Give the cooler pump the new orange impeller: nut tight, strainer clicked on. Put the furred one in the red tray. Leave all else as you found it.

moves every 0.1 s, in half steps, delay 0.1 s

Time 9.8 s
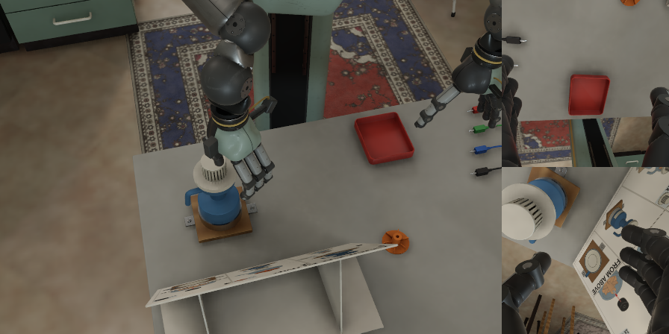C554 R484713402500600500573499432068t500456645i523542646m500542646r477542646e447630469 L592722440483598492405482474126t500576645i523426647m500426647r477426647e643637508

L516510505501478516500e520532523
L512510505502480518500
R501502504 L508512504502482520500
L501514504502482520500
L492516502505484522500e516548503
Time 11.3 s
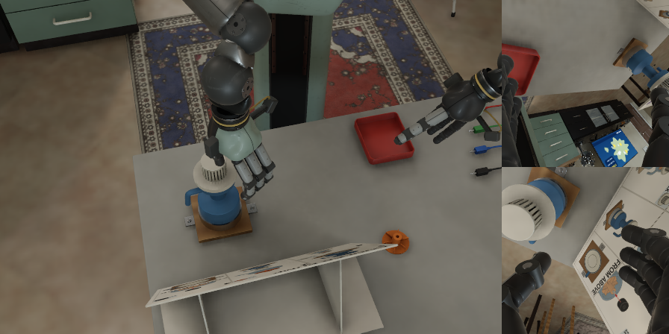C554 R484713402500600500573500432068t500456645i523542646m500542646r477542646e447630469 L572730437436577497438447442126t500576645i523426647m500426647r477426647e655678508

L435498494508510506500e476524430
L436498497508510504500e476516430
L439496499507510502500e472508433
L443494499506512500500e469496434
L448494500505512496500e468484433
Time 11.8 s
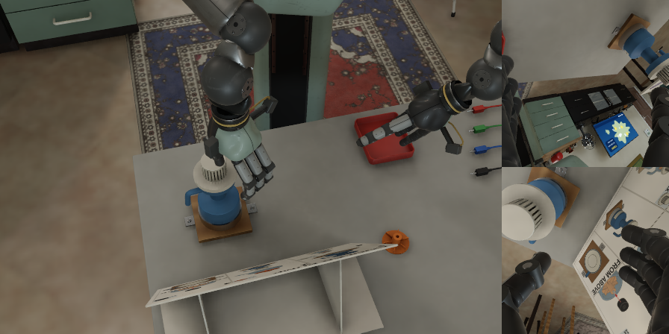C554 R484713402500600500573500432068t500456645i523542646m500542646r477542646e447630469 L555730435433574509435448444126t500576645i523426647m500426647r477426647e649683492

L453494503506512492500e462476434
L459494503505510488500e465466438
L465494501502508487500e461460445
L473492500501508485500e463456449
L479494500501508483500e462450453
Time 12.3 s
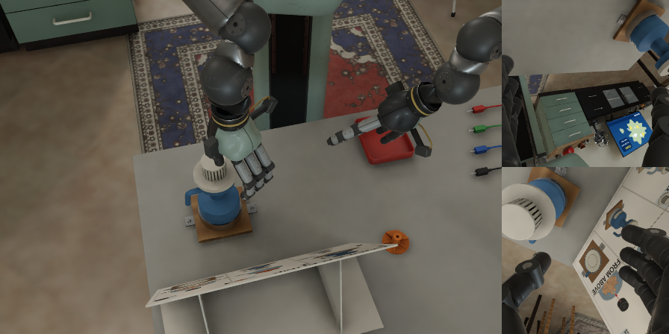C554 R484713402500600500573500432068t500456645i523542646m500542646r477542646e447630469 L543728435442580518425457449126t500576645i523426647m500426647r477426647e641676476

L484494497498506482500e460444460
L492492494498502480500e460442467
L500490494497500478500e459442471
L506490492495500478500e462438479
L510490491495498478500e462436485
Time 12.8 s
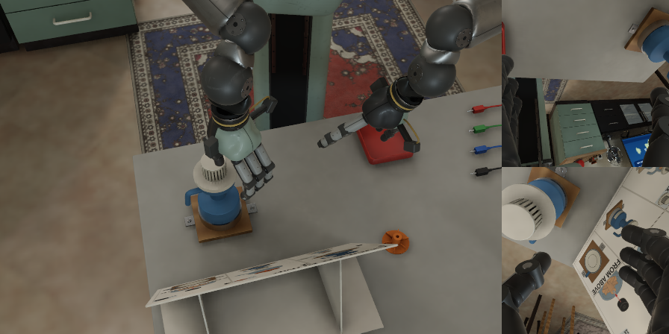C554 R484713402500600500573500432068t500456645i523542646m500542646r477542646e447630469 L541726434459589519417472452126t500576645i523426647m500426647r477426647e632662467

L515488489495496478500e463436491
L519486486493496479500e463436495
L522484484493496479500e466440498
L525484486494494481500e467446502
L525482488492492482500e468446506
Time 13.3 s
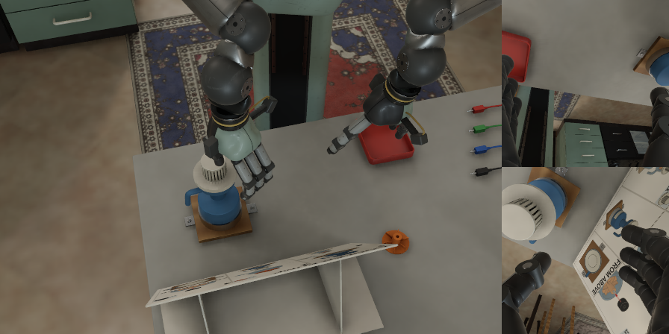C554 R484713402500600500573499432068t500456645i523542646m500542646r477542646e447630469 L546722429477596513415486450126t500576645i523426647m500426647r477426647e624646466

L527482487492492482500e469448508
L527482487493492483500e471452507
L526482490493492485500e473458509
L524482490494492487500e476462510
L524482490494492489500e476466510
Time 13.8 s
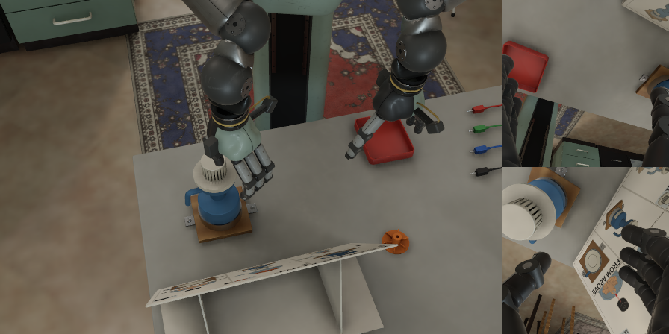C554 R484713402500600500573499432068t500456645i523542646m500542646r477542646e447630469 L553717425491599505417495444126t500576645i523426647m500426647r477426647e618634469

L523484493494494489500e478472509
L520488496495494491500e482476508
L517490495496496493500e483478505
L513492496496496495500e484482503
L510494499
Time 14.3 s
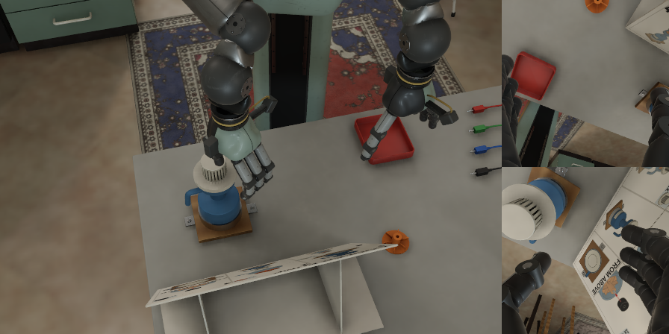C554 R484713402500600500573499432068t500456645i523542646m500542646r477542646e447630469 L559712422499600501420499440126t500576645i523426647m500426647r477426647e615627473

hold
L504500501499500498500
hold
hold
L501502504
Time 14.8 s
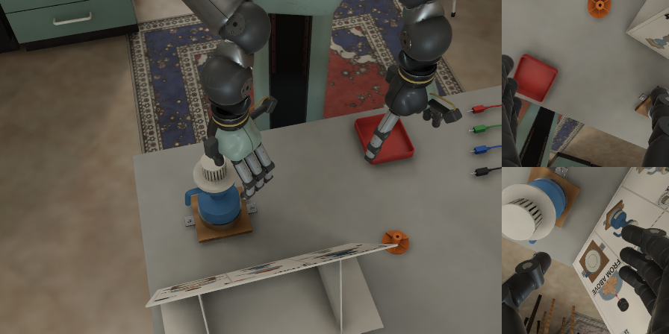C554 R484713402500600500573499432068t500456645i523542646m500542646r477542646e447630469 L560712422500600500421500439126t500576645i523426647m500426647r477426647e614626474

hold
B493495500
B482485501
B471475501
B464470501
B464471501
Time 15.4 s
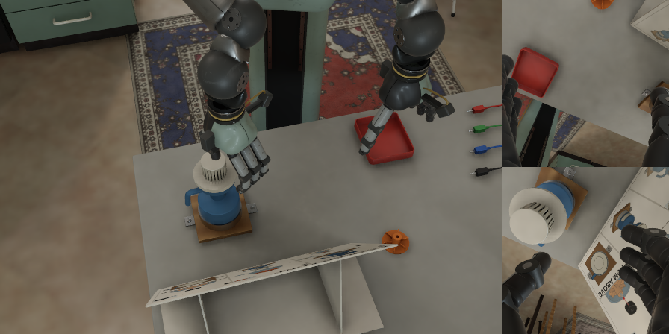C554 R480713408500600500574500432068t500456645i523542646m500542646r477542646e442630477 L556712429500600501421500439126t500576645i523426647m500426647r477426647e610626482

B471476501
B483486501
hold
hold
R508500499501500502500
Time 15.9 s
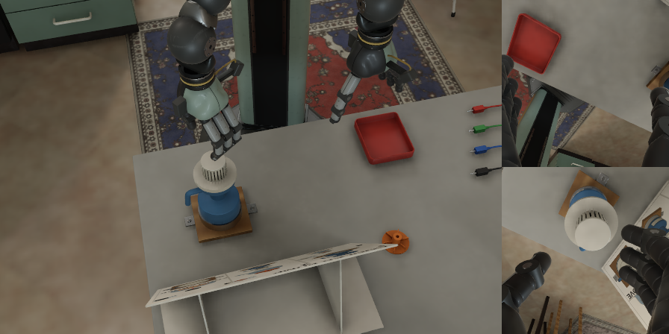C554 R470713423501600500574499432068t500456645i523542646m500542646r477542646e435631490 L546711444501600500421501439126t500576645i523426647m500426647r477426647e600626495

hold
hold
hold
hold
hold
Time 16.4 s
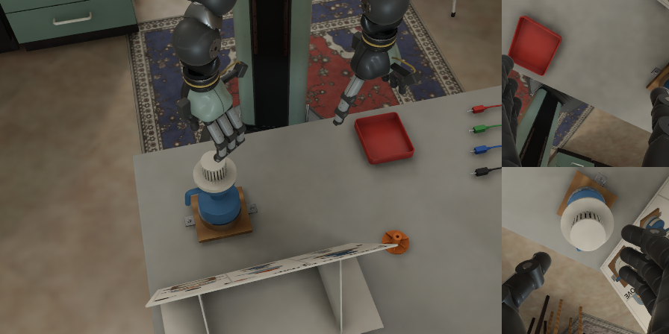C554 R471713423500600500574500432068t500456645i523542646m500542646r477542646e435630490 L547711444500600500421500439126t500576645i523426647m500426647r477426647e601626495

R503502501
Li500495498r500495498
Li500487494r500487494
Li500477487r500477487
hold
